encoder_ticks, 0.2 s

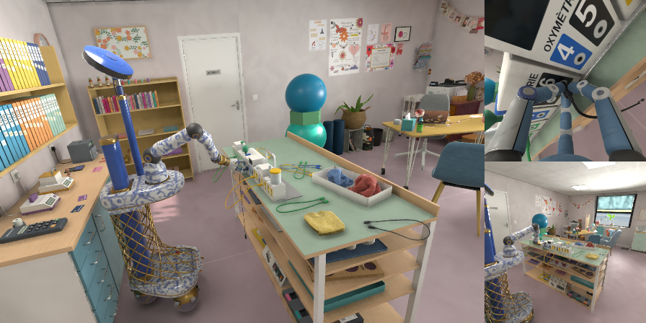R joints 26 59 40 113 17 -47 136, 681 66 908, 85 6 -52, -52 -4 -85, 8, tips 0 -9 144, 10 8 146, -11 8 146. Torso joints 584. Base. Camera 256 -1672 1660, 21 91 -36, 96 -26 -8
2342,2725,2504,3333,2239,1519,3593,8,0,-9,144,10,8,146,-11,8,146,584,0,0,2048

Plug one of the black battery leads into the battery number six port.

2336,2730,2501,3316,2242,1526,3589,23,0,13,129,-21,-13,119,19,-11,121,584,0,0,2048
